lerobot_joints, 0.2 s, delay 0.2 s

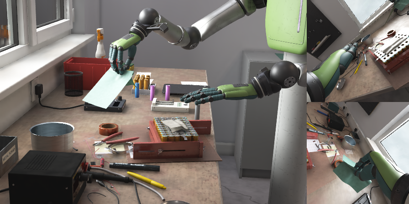R joints 51 22 -36 78 30 -66 17, 725 -157 197, 17 3 -99, 96 22 17, 0, tips 15 40 124, 21 52 125, 5 53 124, -13 49 121, -28 50 109. L joints 38 49 -39 82 79 -33 -25, 672 299 145, 36 -20 -91, -78 47 -41, 30, tips 55 -104 75, 27 -143 97, 4 -154 102, -17 -145 97, -40 -123 85. Camera 1430 1231 529, -50 -82 -27, -86 51 3
{"right_j1.pos": 51.1, "right_j2.pos": 21.8, "right_j3.pos": -36.4, "right_j4.pos": 78.3, "right_j5.pos": 30.3, "right_j6.pos": -66.3, "right_j7.pos": 17.1, "right_grip.pos": 0, "right_thumb_x.pos": 15.3, "right_thumb_y.pos": 39.6, "right_thumb_z.pos": 123.7, "right_index_x.pos": 21.3, "right_index_y.pos": 52.1, "right_index_z.pos": 125.2, "right_middle_x.pos": 4.5, "right_middle_y.pos": 52.6, "right_middle_z.pos": 124.2, "right_ring_x.pos": -12.7, "right_ring_y.pos": 48.5, "right_ring_z.pos": 121.4, "right_little_x.pos": -27.9, "right_little_y.pos": 49.9, "right_little_z.pos": 109.3, "left_j1.pos": 37.7, "left_j2.pos": 49.3, "left_j3.pos": -38.8, "left_j4.pos": 82.1, "left_j5.pos": 79.2, "left_j6.pos": -32.7, "left_j7.pos": -24.9, "left_grip.pos": 31, "left_thumb_x.pos": 55.4, "left_thumb_y.pos": -103.7, "left_thumb_z.pos": 74.5, "left_index_x.pos": 26.7, "left_index_y.pos": -143.4, "left_index_z.pos": 96.7, "left_middle_x.pos": 4.5, "left_middle_y.pos": -153.5, "left_middle_z.pos": 102.0, "left_ring_x.pos": -17.3, "left_ring_y.pos": -144.9, "left_ring_z.pos": 97.1, "left_little_x.pos": -40.0, "left_little_y.pos": -123.2, "left_little_z.pos": 85.0}

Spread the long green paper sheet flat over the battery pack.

{"right_j1.pos": 52.0, "right_j2.pos": 18.5, "right_j3.pos": -39.1, "right_j4.pos": 79.6, "right_j5.pos": 39.4, "right_j6.pos": -65.7, "right_j7.pos": 5.8, "right_grip.pos": 0, "right_thumb_x.pos": 15.6, "right_thumb_y.pos": 45.0, "right_thumb_z.pos": 121.9, "right_index_x.pos": 20.9, "right_index_y.pos": 49.0, "right_index_z.pos": 123.9, "right_middle_x.pos": 4.4, "right_middle_y.pos": 53.0, "right_middle_z.pos": 124.2, "right_ring_x.pos": -12.6, "right_ring_y.pos": 48.2, "right_ring_z.pos": 121.3, "right_little_x.pos": -27.7, "right_little_y.pos": 50.6, "right_little_z.pos": 109.3, "left_j1.pos": 37.7, "left_j2.pos": 49.3, "left_j3.pos": -38.8, "left_j4.pos": 82.0, "left_j5.pos": 79.2, "left_j6.pos": -32.7, "left_j7.pos": -24.9, "left_grip.pos": 31, "left_thumb_x.pos": 55.1, "left_thumb_y.pos": -103.9, "left_thumb_z.pos": 74.5, "left_index_x.pos": 27.2, "left_index_y.pos": -143.1, "left_index_z.pos": 97.2, "left_middle_x.pos": 4.3, "left_middle_y.pos": -153.0, "left_middle_z.pos": 101.8, "left_ring_x.pos": -17.2, "left_ring_y.pos": -144.9, "left_ring_z.pos": 97.9, "left_little_x.pos": -39.5, "left_little_y.pos": -122.6, "left_little_z.pos": 85.2}
